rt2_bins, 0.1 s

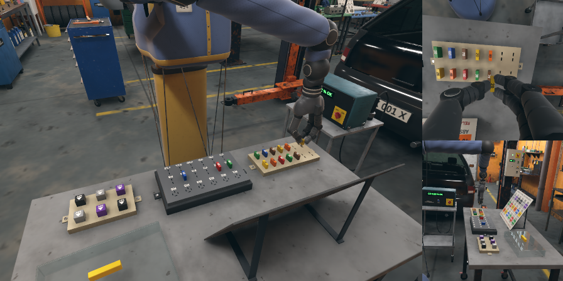R 703 210 114, 1 6 -100, 2 100 6, 2, tips 0 -13 176, 15 11 178, -15 11 178. Base. Camera 1257 -403 620, -75 33 -57, 40 92 0

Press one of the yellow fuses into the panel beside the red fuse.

0 126 110 130 128 128 128 255 128 128 128 128 128 128 128 128 128 128 128 128
